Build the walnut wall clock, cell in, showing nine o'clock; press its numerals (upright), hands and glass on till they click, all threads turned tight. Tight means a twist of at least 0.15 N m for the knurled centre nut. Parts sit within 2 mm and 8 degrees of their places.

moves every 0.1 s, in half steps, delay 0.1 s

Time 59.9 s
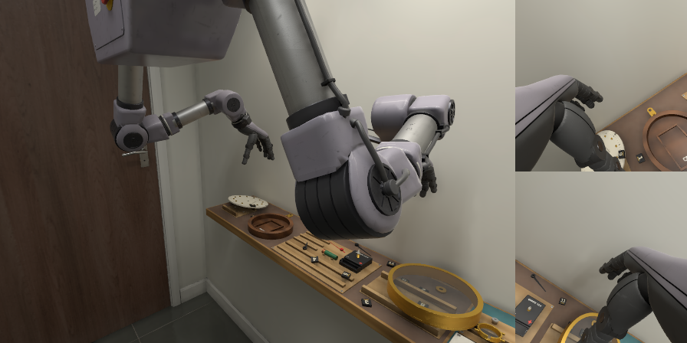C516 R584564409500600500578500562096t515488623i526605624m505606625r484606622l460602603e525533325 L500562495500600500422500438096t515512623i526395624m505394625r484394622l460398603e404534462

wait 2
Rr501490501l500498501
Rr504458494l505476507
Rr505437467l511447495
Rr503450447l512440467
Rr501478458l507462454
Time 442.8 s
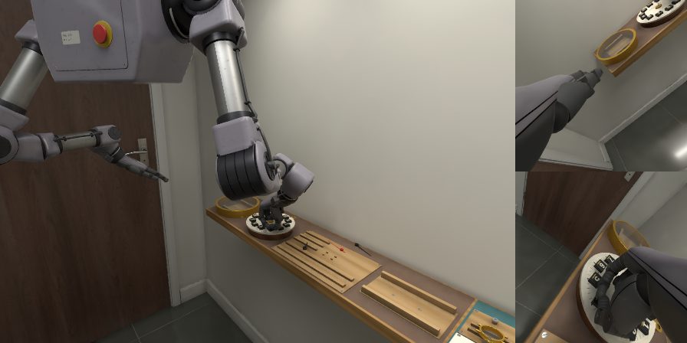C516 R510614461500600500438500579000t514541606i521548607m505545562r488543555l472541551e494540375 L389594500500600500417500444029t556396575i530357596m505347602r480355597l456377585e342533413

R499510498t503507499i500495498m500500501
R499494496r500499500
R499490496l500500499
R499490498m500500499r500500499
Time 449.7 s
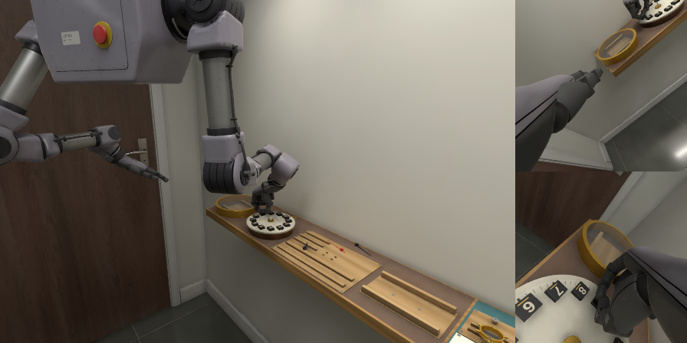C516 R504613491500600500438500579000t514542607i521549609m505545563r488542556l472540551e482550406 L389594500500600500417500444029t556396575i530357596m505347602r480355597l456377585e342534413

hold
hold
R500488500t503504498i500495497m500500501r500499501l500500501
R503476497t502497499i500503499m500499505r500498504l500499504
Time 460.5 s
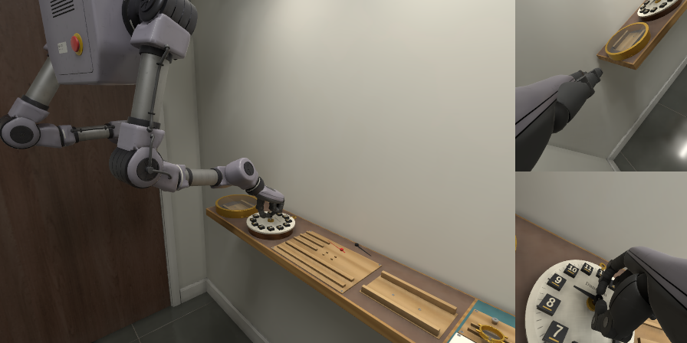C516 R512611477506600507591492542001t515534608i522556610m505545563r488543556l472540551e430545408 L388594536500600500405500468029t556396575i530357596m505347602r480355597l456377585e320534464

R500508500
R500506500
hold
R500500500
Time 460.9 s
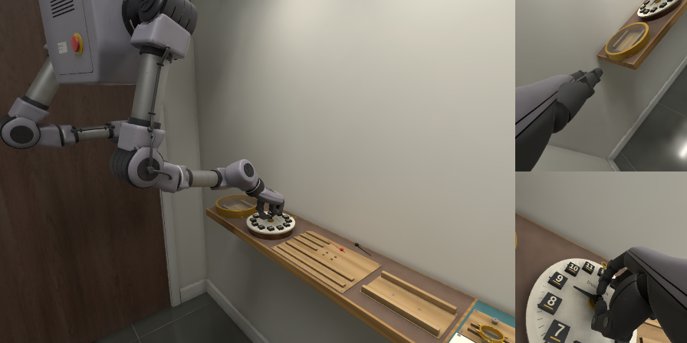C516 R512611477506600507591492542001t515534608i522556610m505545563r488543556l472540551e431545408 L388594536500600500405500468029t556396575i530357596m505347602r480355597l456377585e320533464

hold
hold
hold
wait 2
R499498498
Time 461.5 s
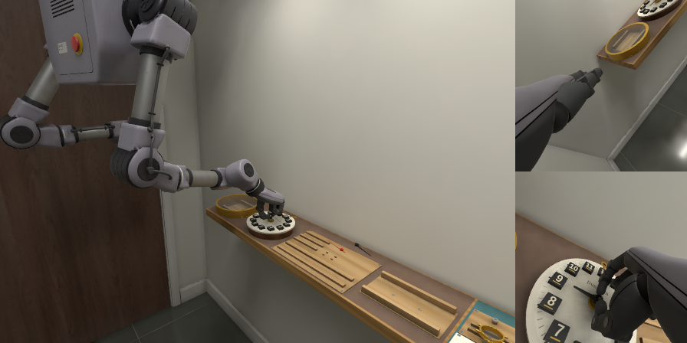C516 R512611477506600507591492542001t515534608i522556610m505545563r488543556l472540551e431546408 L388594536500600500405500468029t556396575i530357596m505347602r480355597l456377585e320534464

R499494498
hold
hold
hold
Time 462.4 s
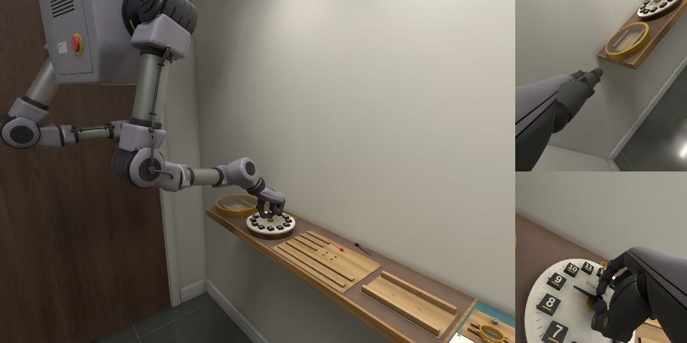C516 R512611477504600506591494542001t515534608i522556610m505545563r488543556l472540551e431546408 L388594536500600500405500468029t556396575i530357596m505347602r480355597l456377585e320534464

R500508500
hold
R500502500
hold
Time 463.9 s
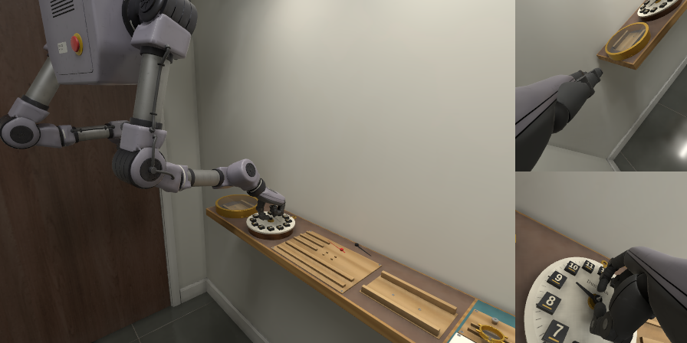C516 R512612477504600506591494542007t515530608i522562610m505543569r489541561l473539555e432546408 L388594536500600500405500468029t556396575i530357596m505347602r480355597l456377585e320534464

Rm500501504l500499504
R500496500498500501500r500500502
R500492500495500504500
R498488501493500504500
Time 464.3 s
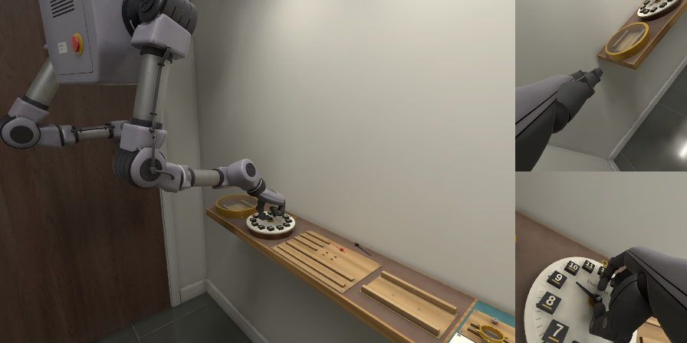C516 R512611476503600505591495542008t515530608i522562610m505543574r489540566l473538559e432546409 L388594536500600500405500468029t556396575i530357596m505347602r480355597l456377585e320534464

R498488501491500505500
R498492501493500504500
hold
R500498500
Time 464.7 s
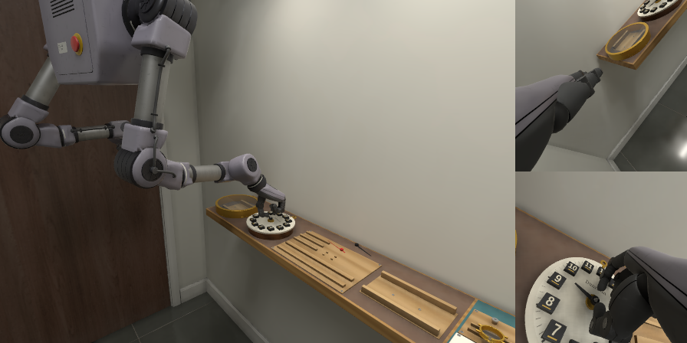C516 R512609476500600500591500542008t515530608i522562610m505543574r489540566l473538559e432546410 L388594536500600500405500468029t556396575i530357596m505347602r480355597l456377585e320534464

hold
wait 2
R500498500
hold
hold
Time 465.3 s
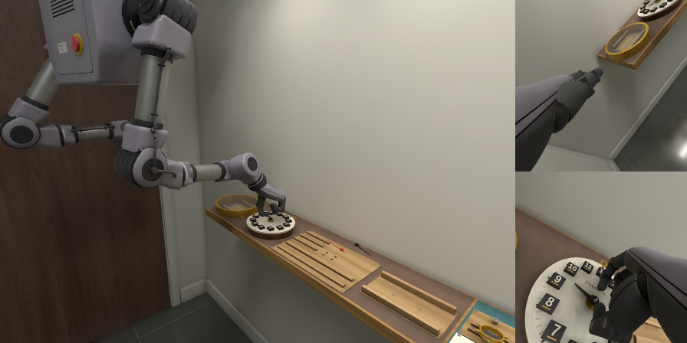C516 R512609476500600500591500542008t515530608i522562610m505543574r489540566l473538559e432546410 L388594536500600500405500468029t556396575i530357596m505347602r480355597l456377585e320534464

hold
R500504500t500504500i500496500
R500508500t500505500i499495500
R500510500i499495500
R500510500t500503500i500497500
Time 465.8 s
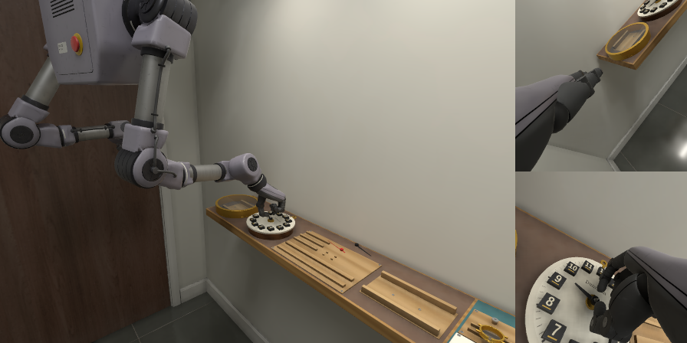C516 R511610476500600500591500542004t515533608i522559610m505543574r489540566l473538559e432546410 L388594536500600500405500468029t556396575i530357596m505347602r480355597l456377585e320534464

R500508500t500502500
Rt500499500i500498499
Rt501502499i500496498m500500499r500500499l500500499
Rt500502500i500499500m500500501r500500501l500499500
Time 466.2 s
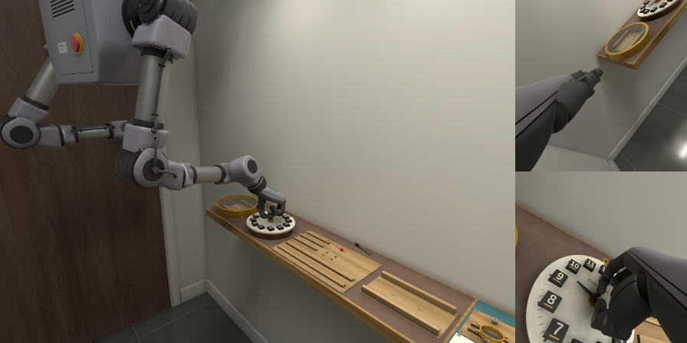C516 R511611476500600500591500542000t515535608i522556610m505543574r489540566l473538559e432546411 L388594536500600500405500468029t556396575i530357596m505347602r480355597l456377585e320534464

Rt500502499i500499499m500501500r500501500
R500502500t499501501i500502501m500500501r500500501l500500501
R500504500
hold
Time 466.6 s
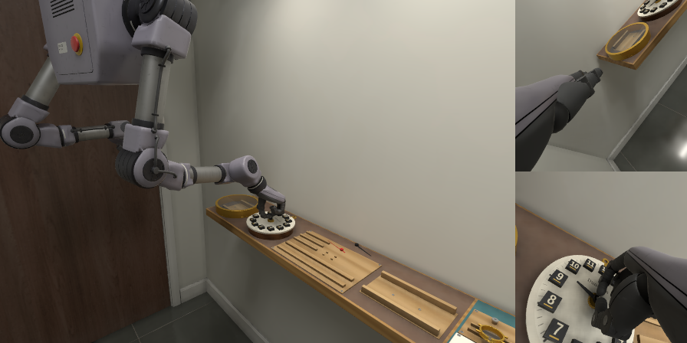C516 R511612476500600500591500542000t515537608i522555609m505544574r489540566l473537560e432546411 L388594536500600500405500468029t556396575i530357596m505347602r480355597l456377585e320534464

hold
Rt500499500
R500502500500498500500
R500502500500492500500
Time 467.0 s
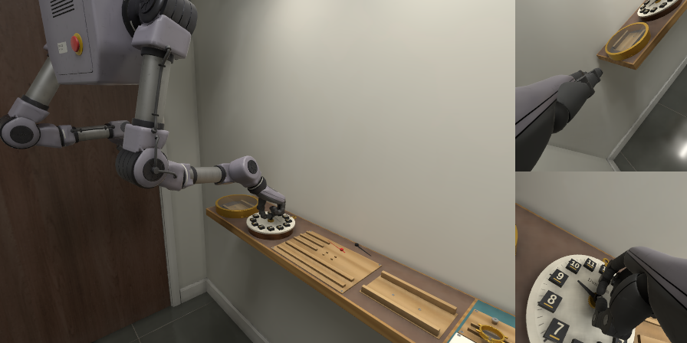C516 R511612476500600500591500542000t515538608i522556610m505543575r489540566l473538560e432546411 L388594536500600500405500468029t556396575i530357596m505347602r480355597l456377585e320534464

R500502500500484500500t501499500
R500500500500480500500
R500500500500480500500
R500502500500480500500t500500501
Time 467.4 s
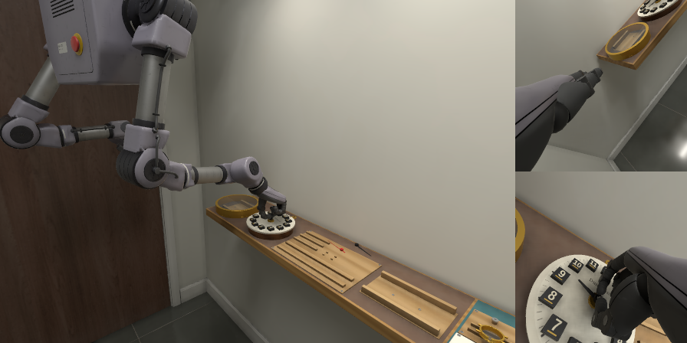C516 R512612476500600500586500550000t516537608i522556610m505543575r489540566l473538560e434546409 L388594536500600500405500468029t556396575i530357596m505347602r480355597l456377585e320534464

R500502500500480500500
R500500500500480500500
R500502500500482500500
Rt499500500
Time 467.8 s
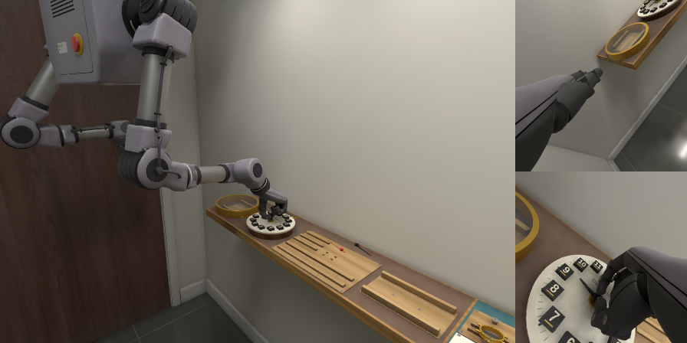C516 R512612477500600500577500564000t516537608i522556610m505543575r489540566l473538560e437546405 L388594536500600500405500468029t556396575i530357596m505347602r480355597l456377585e320534464

R500502500501496502500
hold
Rt499499501
hold
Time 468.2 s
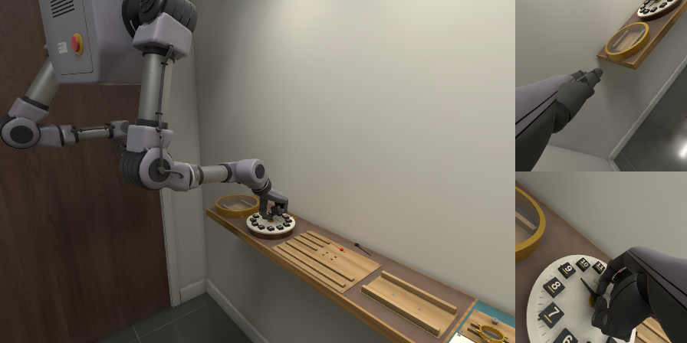C516 R512612477500600500575500566000t516537608i522556609m505543575r489540566l473538560e437546405 L388594536500600500405500468029t556396575i530357596m505347602r480355597l456377585e320534464

R500500500500496500500
R500500500499488498500i500501500
R500500500499482498500
R502502499500480500500
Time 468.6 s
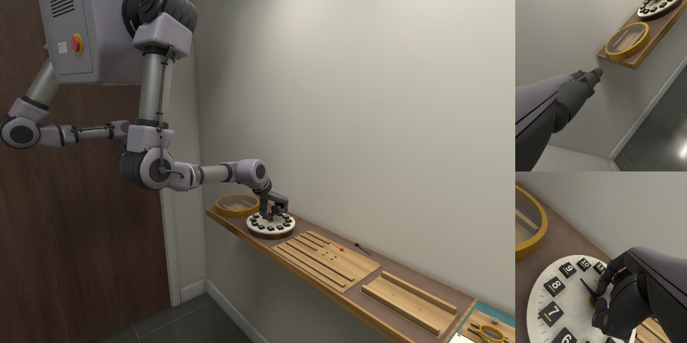C516 R512612477500600500572500569000t515537608i522556610m505543575r489540566l473538560e438546404 L388594536500600500405500468029t556396575i530357596m505347602r480355597l456377585e320534464

R502502499500482500500
hold
Ri500499500
hold
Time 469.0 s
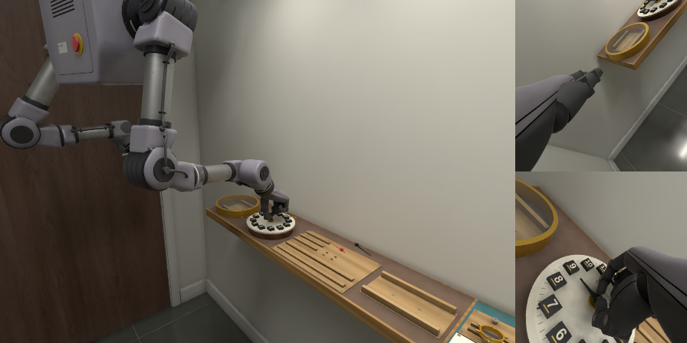C516 R512612477501600500564500577000t515537608i522556609m505543575r489540566l473538560e441546402 L388594536500600500405500468029t556396575i530357596m505347602r480355597l456377585e320534464

Rt500499501
R500500500498502501500
R500500500498506501500
R500502500501508502500
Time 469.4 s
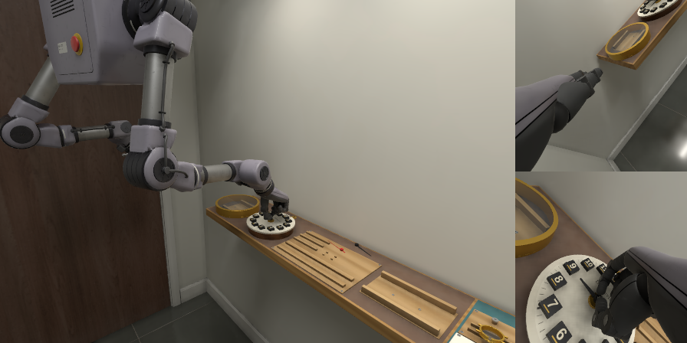C516 R512612477500600500564500577000t515537608i522555609m505543575r489540566l473538560e441546402 L388594536500600500405500468029t556396575i530357596m505347602r480355597l456377585e320534464

R498506501t500499501
R500506500500502500500
hold
Ri500501500
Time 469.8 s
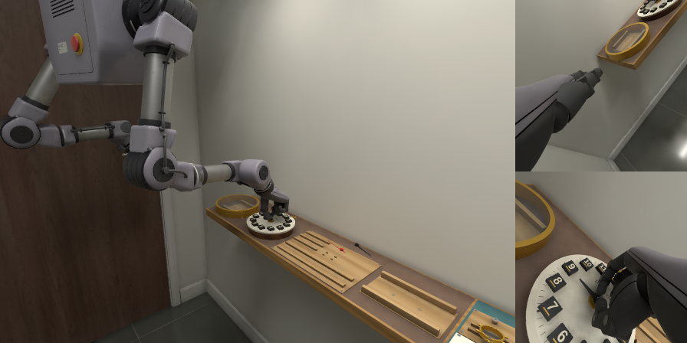C516 R512612477500600500567500574000t515537608i522555609m505543575r489540566l473538560e440546403 L388594536500600500405500468029t556396575i530357596m505347602r480355597l456377585e320533464

hold
Ri500501501
hold
hold
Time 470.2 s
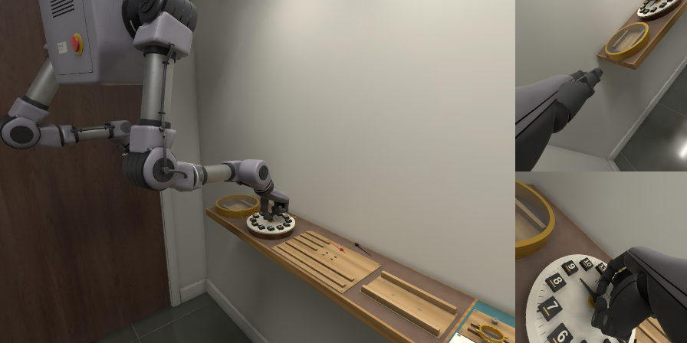C516 R512612477500600500567500574000t516537608i522556609m505543575r489540566l473538560e440546403 L388594536500600500405500468029t556396575i530357596m505347602r480355597l456377585e320534464

Ri500501501
hold
R497506499
R497510499
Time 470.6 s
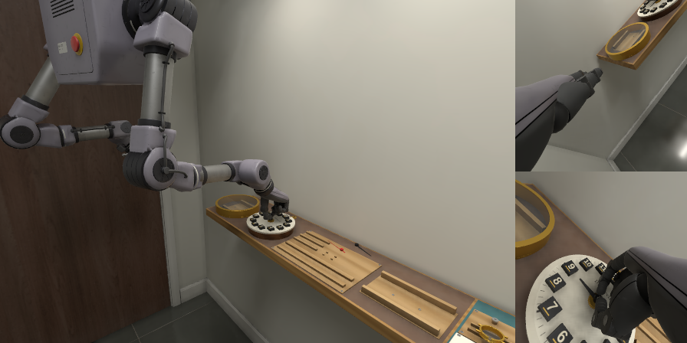C516 R512612477500600500567500574000t516537608i522556609m505543575r489540566l473538560e440546403 L388594536500600500405500468029t556396575i530357596m505347602r480355597l456377585e320534464

hold
hold
hold
R497508499500504500500t499499502
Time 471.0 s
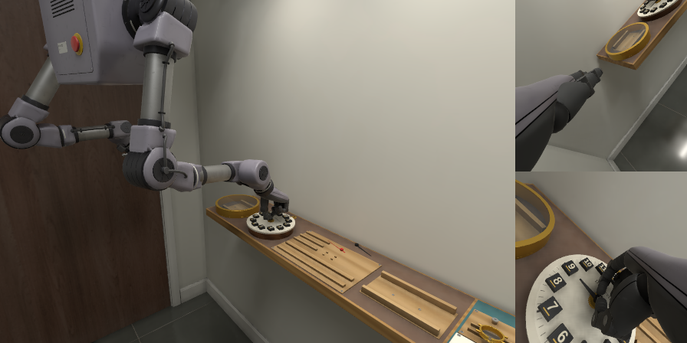C516 R512612477500600500567500574000t516537608i522555609m505543575r489540566l473538560e440546403 L388594536500600500405500468029t556396575i530357596m505347602r480355597l456377585e320533464

R497510499500508500500i500502501
R497512499i500502502
R497512499498504501500
R499512498
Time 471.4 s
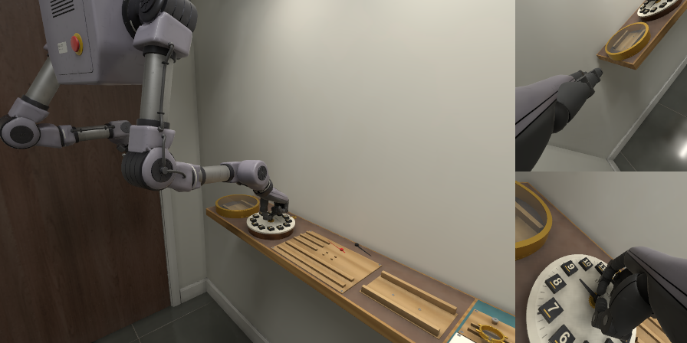C516 R512612477500600500570500572000t515537608i522556609m505543575r489540566l473538560e439546404 L388594536500600500405500468029t556396575i530357596m505347602r480355597l456377585e320533464

Rt499499503
hold
R497512499
Ri500503502
Rt500499503
hold
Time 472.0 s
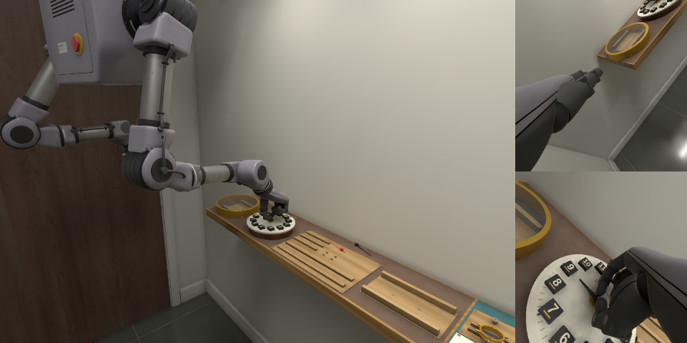C516 R512612477500600500570500571000t516537608i522556609m505543575r489540566l473538560e439546404 L388594536500600500405500468029t556396575i530357596m505347602r480355597l456377585e320534464

R499506498
R499500498
R500496500i500502502
R498494501
R498494501t499498501i500499500
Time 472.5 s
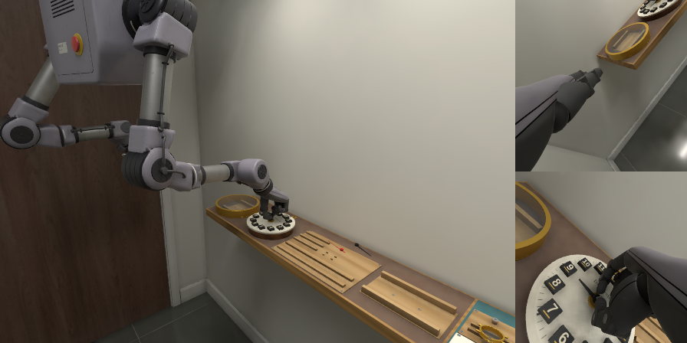C516 R512611477500600499570501571000t515537610i522558611m505543575r489540566l473538560e439546404 L388594536500600500405500468029t556396575i530357596m505347602r480355597l456377585e320534464

Rt500499499i500498499
Rt500500498i500498498
Rt500501498
R500498500
R500488500
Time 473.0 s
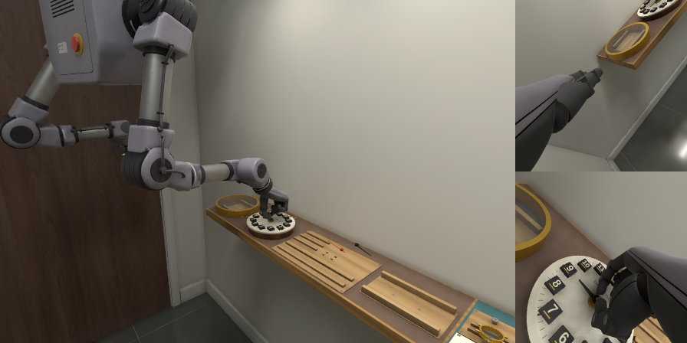C516 R512611477500600499570500571000t515537609i522556609m505543575r489540566l473538560e439546404 L387594536500600500405500468029t556396575i530357596m505347602r480355597l456377585e320534464

R500476500
R502470499
R502472499
R500484500
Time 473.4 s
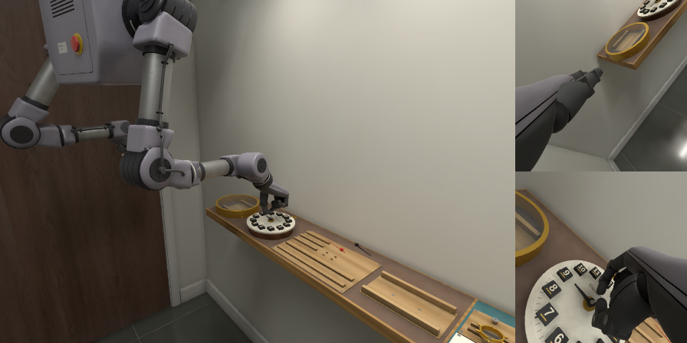C516 R512605477500600499570500571000t515537608i522556609m505543575r489540566l473538560e439546403 L388594536500600500405500468029t556396575i530357596m505347602r480355597l456377585e320534464

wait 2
R500500500
Ri500501501
Rt512505502i501509505m500500505r500500501
Rt533520499i503537511m500511531r500499515l500499506
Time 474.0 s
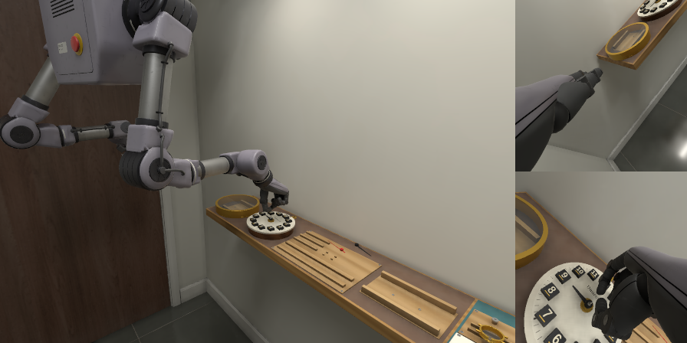C516 R512605477500600499570500571000t516537609i522557610m505543575r489540566l473538560e438546403 L388594536500600500405500468029t556396575i530357596m505347602r480355597l456377585e320534464

Rt544536489i506568500m500554550r499526547l499508528
Rt534547474i507569486m500597528r494577546l492544543
Rt507549467i505544481m500596494r492598516l484580521
Rt491534475i502520485m500557476r493574487l485570499
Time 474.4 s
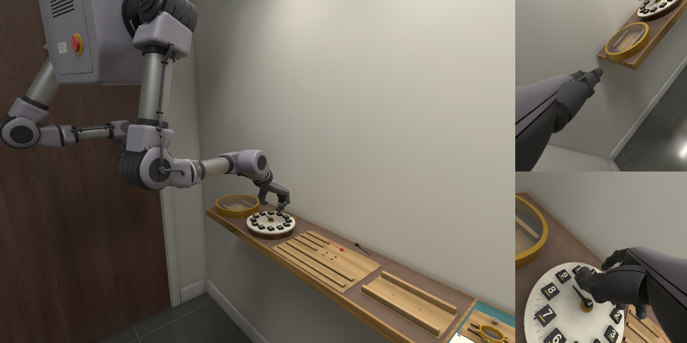C516 R512605477500600499570501571030t566578593i529630609m505617624r485588621l469561601e438546403 L388594536500600500405500468029t556396575i530357596m505347602r480355597l456377585e320534464

Rt493514491i501505495m500511492
Rt495502501i500497503m500491507r499509492
Rt496492510i499488510m500445521r502478513l501497502
Rt489485514i497477517m500404494r507423512l509459514
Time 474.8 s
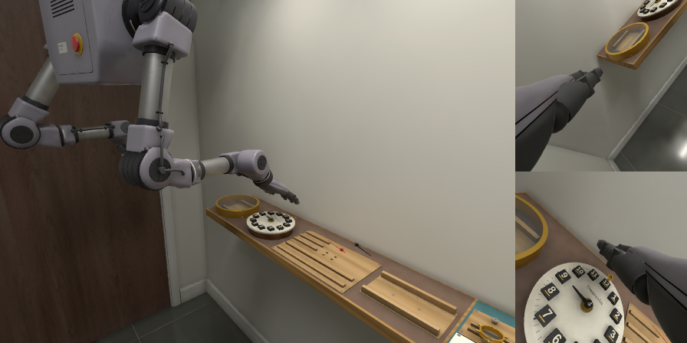C516 R512605477500600499570500571023t557601578i530637603m505641613r480640602l457617590e438546403 L388594536500600500405500468029t556396575i530357596m505347602r480355597l456377585e320534464

Rt481480514m500408453r508400474l516424493
Rt481484510m500450440r505429445l514430461
Rt487490504i499492504m500489461r501475446l507464454
Ri499494503l501493474
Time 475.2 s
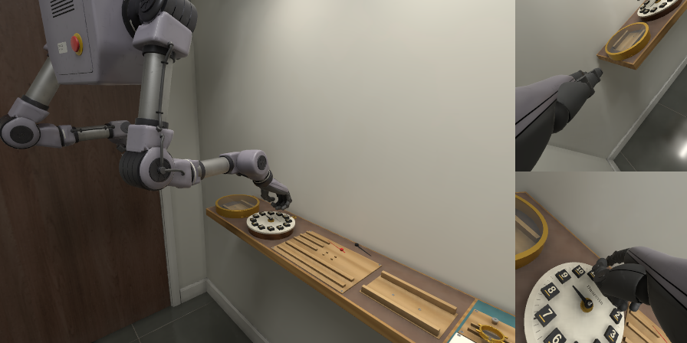C516 R512605477500600499570501571000t539583593i527617618m505540578r489539584l473542585e438546403 L388594536500600500405500468029t556396575i530357596m505347602r480355597l456377585e320534464

Rt498498500m500500496l500500491
R503500497t499500499l500500495
R518502486500504500500t499500501i500499500
R541504470500510500500t499500500
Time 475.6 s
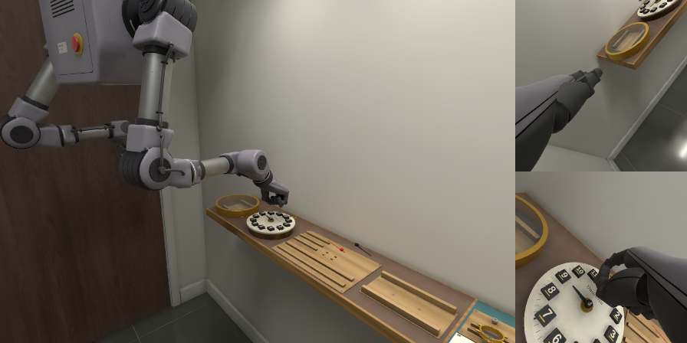C516 R512605476500600499570500571000t533578594i527611621m505540564r489538559l473536556e439546402 L387594536500600500405500468029t556396575i530357596m505347602r480355597l456377585e320534464

R567506448500522500500
R588506433500534500500
R599508423500542500500
R606508419500548500500
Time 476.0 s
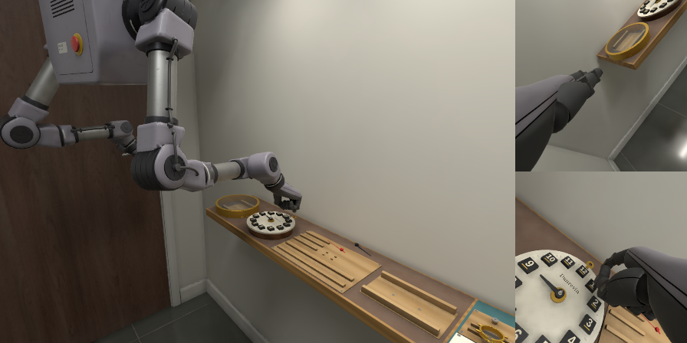C516 R524606467499600500580501560000t532578594i526610621m505540564r489538559l473536554e450544394 L388594536500600500405500468029t556396575i530357596m505347602r480355597l456377585e320533464

R608508418499550498500
R607508421499548498500
R598514432499540498500
R587520444499532498500
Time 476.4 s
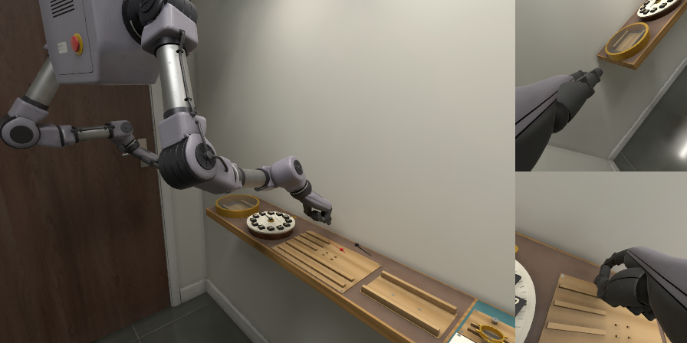C516 R546608451499600500595501530000t532578594i526610621m505540564r489538559l473536554e467538387 L388594536500600500405500468029t556396575i530357596m505347602r480355597l456377585e320533464

R563526467499518498500
R540528487499508498500
R517520501
hold
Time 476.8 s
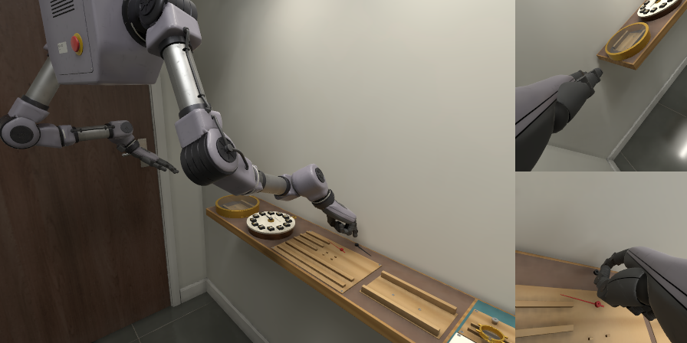C516 R561612443500600500599500515000t532578594i526610621m505540564r489538559l473536554e476537390 L388594536500600500405500468029t556396575i530357596m505347602r480355597l456377585e320533464

hold
hold
R500502500
R502502499500502500500
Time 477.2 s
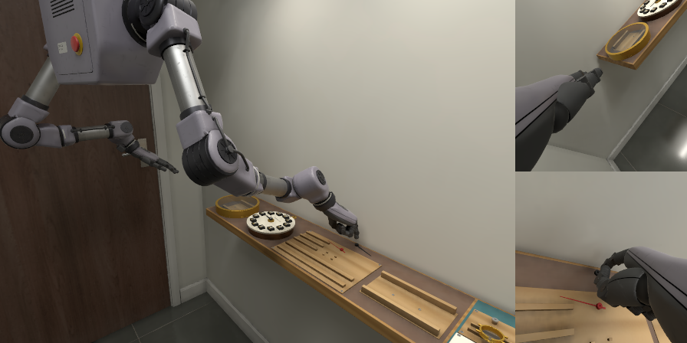C516 R561613443500600500599500515000t532578594i526610621m505540564r489538559l473536554e476538392 L388594536500600500405500468029t556396575i530357596m505347602r480355597l456377585e320534464

R504504499
R502506499
R500508500
R498510501
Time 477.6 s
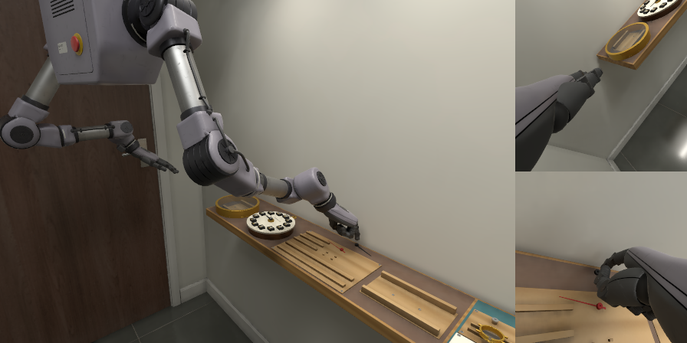C516 R562614443500600500599500514000t532578594i526610621m505540564r489538559l473536554e476538392 L388594536500600500405500468029t556396575i530357596m505347602r480355597l456377585e320534464

R500510500
R500510500
R500508500
R500508500
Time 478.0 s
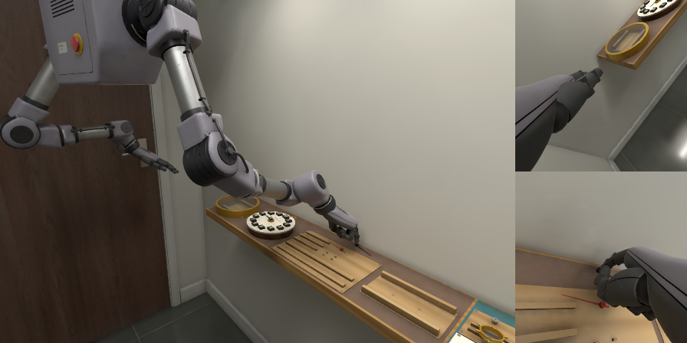C516 R562617443500600500599500514000t532578594i526610621m505540564r489538559l473536554e476539394 L388594536500600500405500468029t556396575i530357596m505347602r480355597l456377585e320534464

R500508500
R500508500
R500508500
R500508500
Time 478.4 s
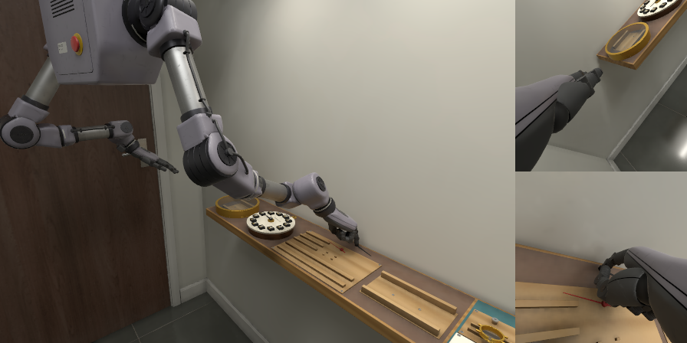C516 R562618443500600500599500514000t532578594i526610621m505540564r489538559l473536554e475540395 L388594536500600500405500468029t556396575i530357596m505347602r480355597l456377585e320534464

R500506500
R498498501i500499501
R497498499i500498501
hold
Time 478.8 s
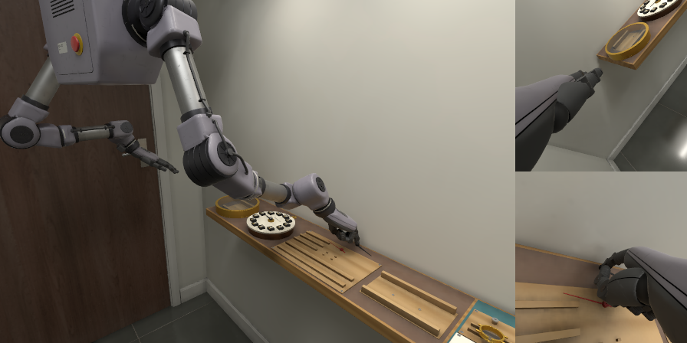C516 R562618443501600500599499514000t532578594i527611621m505540564r489538559l473536554e475540395 L388594536500600500405500468029t556396575i530357596m505347602r480355597l456377585e320534464

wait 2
Ri500499501
hold
R500502500i500498501
R502502493i500499500
R506502481i500499500
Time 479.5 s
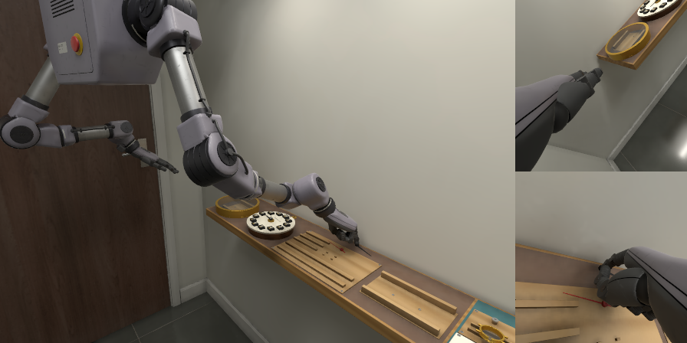C516 R562618443501600500599499514000t532578594i526610622m505540564r489538559l473536554e475540395 L388594536500600500405500468029t556396575i530357596m505347602r480355597l456377585e320534464

R510502472
R511502469
R511502469
R511502469
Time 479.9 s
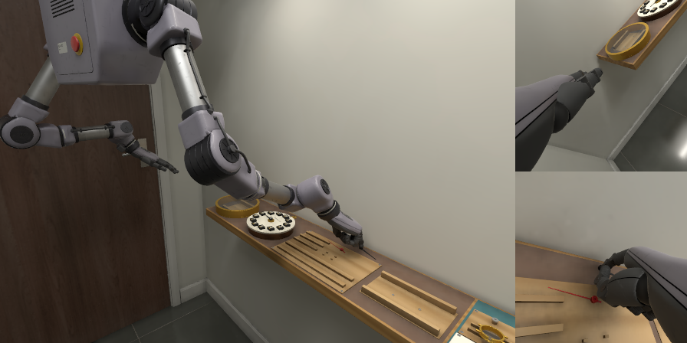C516 R564618438501600500599499514000t532578594i526610621m505540564r489538559l473536554e477538392 L388594536500600500405500468029t556396575i530357596m505347602r480355597l456377585e320534464

R511502469
R511502469
R510502467i500498500
R510502467
